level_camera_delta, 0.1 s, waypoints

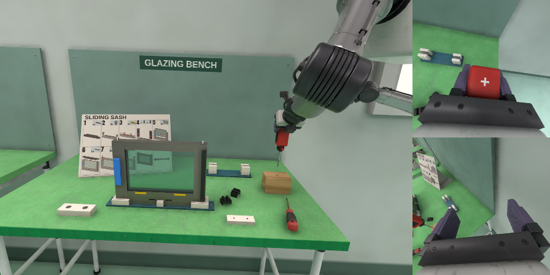R 579 89 1064, -76 34 55, 59 0 81, 94. L 315 179 853, 2 58 82, 100 0 -3, 42. Base. Camera 455, 1 26 96, 100 -4 0

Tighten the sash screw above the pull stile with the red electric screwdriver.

R500500500500500499500 L500496501501499500489 B500500500
